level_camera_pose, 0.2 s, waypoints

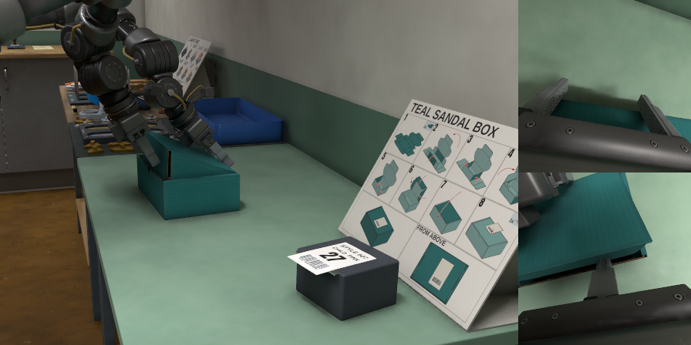R -224 347 1318, 44 88 17, 36 0 -93, 0. L -90 377 1472, 61 76 23, 36 -1 -93, 110. Base. Camera 463, 0 27 96, 100 -1 0
R444587579544588517536500407000 L478594618561576523536499407110 B500500500

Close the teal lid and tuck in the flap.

R441585577543589517536500407000 L477595618562575523536500407110
